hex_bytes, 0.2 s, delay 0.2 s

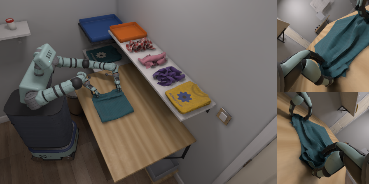R -298 1295 1189, 16 98 -11, 80 -20 -56, 51, tips 13 8 104, 18 71 105, 4 71 105. L -102 1297 1283, 9 98 -17, -43 19 88, 51, tips 13 -8 104, 18 -71 106, 4 -72 105. Base. Camera 1330, 5 72 69, 100 -7 0

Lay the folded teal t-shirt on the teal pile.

8017FD8088008008005D88008008008008008008008008008008028098008008005C4800800800800800800800800800800800800
